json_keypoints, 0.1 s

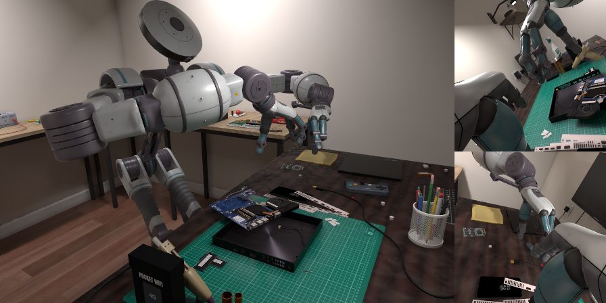R 612 103 975, -15 14 -98, 20 97 10, 119, tips 21 -14 152, 30 130 154, 6 130 155. L 634 273 929, 28 -32 -91, -60 68 -42, 83, tips 21 14 152, 22 -125 154, 8 -55 93. Base. Camera 1281 -628 1273, -75 59 -31, 62 78 -3
{"right": {"points": [630.1, 86.7, 1092.1, 597.8, 35.1, 967.4, 625.4, 170.6, 981.8], "thumb": [21.3, -13.6, 151.9], "index": [29.9, 129.6, 153.6], "middle": [5.8, 130.3, 154.5]}, "left": {"points": [600.0, 311.5, 1037.2, 602.8, 308.5, 906.6, 664.9, 238.3, 950.5], "thumb": [21.4, 13.8, 151.8], "index": [21.9, -125.4, 154.1], "middle": [8.1, -54.7, 93.0]}, "base": [0.0, 0.0, 0.000]}

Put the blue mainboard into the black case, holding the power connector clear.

{"right": {"points": [634.2, 86.9, 1070.2, 611.7, 29.7, 945.8, 630.8, 167.0, 957.0], "thumb": [21.2, -13.5, 151.9]}, "left": {"points": [599.9, 311.4, 1037.4, 602.8, 308.3, 906.8, 664.7, 238.3, 950.7], "thumb": [21.3, 13.5, 151.9], "index": [21.8, -129.5, 152.5], "middle": [8.1, -54.7, 92.9]}, "base": [-0.1, 0.1, 0.000]}
